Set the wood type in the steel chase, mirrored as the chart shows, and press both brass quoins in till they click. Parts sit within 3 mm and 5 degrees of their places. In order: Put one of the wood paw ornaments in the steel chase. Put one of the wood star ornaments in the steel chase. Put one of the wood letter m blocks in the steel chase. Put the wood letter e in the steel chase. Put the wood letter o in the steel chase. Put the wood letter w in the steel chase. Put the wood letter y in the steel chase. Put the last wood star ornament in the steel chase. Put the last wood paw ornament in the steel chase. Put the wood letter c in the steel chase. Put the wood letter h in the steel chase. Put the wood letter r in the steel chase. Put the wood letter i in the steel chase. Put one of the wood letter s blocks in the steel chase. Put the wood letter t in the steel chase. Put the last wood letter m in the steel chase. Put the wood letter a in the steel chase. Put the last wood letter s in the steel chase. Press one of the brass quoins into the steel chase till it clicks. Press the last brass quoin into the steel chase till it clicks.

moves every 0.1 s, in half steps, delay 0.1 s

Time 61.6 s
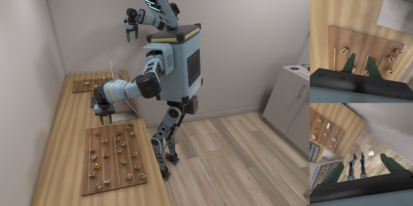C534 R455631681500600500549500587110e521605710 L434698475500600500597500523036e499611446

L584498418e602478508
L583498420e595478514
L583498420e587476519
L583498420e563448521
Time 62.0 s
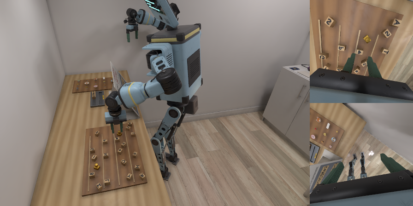C534 R455631681500600500549500587110e521604710 L452697457500600500597500523036e521606449

L583498420e531418524
L575496423e509414522
L567498433e497430520
L551498448e493452514
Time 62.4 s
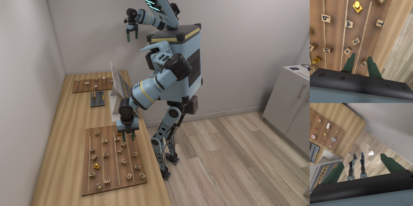C534 R455631681500600500549500587110e521605710 L467697442500600500597500523036e526593453

L528498470e491474507
L511498487e495488502
L504500495
hold
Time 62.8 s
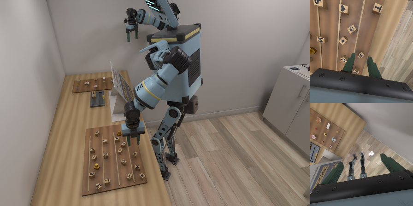C534 R455631681500600500549500587110e521605710 L473697436500600500597500523036e524586455

hold
hold
L500502500500494500500
L501502498500482500500e478484501
L502502494500460500500e452466504
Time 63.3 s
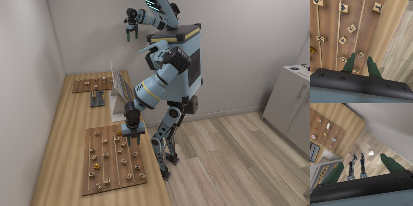C534 R455631681500600500549500587110e521605710 L473697436500600500597500525036e524586455

L503504492500438500500e432458505
L503510491500422500500e433468503
L504516489499416502500
L505524487497420501500
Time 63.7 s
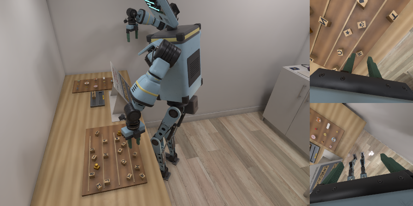C534 R454631681500600500549500587110e521605710 L474699434500600500572500570036e509578455

L504530489500428500500
L502528494500452500500
L501520496500476500500
L501510498500490500500
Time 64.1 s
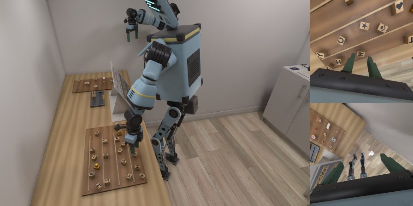C534 R455631681500600500549500587110e521605710 L475705432500600500534500594036e503581454

hold
hold
hold
L503512497
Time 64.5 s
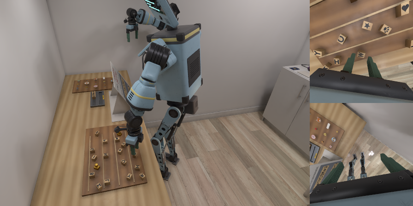C534 R455631681500600500549500587110e521605710 L475706432500600500531500595036e502581454

L504524495500502500500
L501530496
L500528500
L500518500
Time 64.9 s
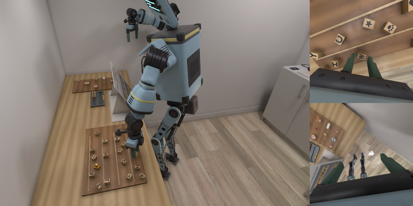C534 R455631681500600500549500587110e521605710 L476711431500600500532500595036e501584452

L500508500
L500502500
hold
hold
L500500500500500500482
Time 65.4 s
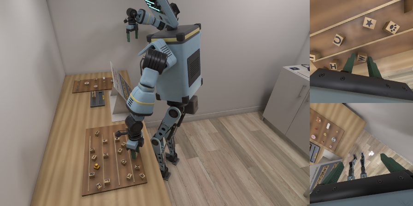C534 R455631681500600500549500587110e521605710 L476713431500600500532500595036e500586451

hold
hold
hold
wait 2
L500492500
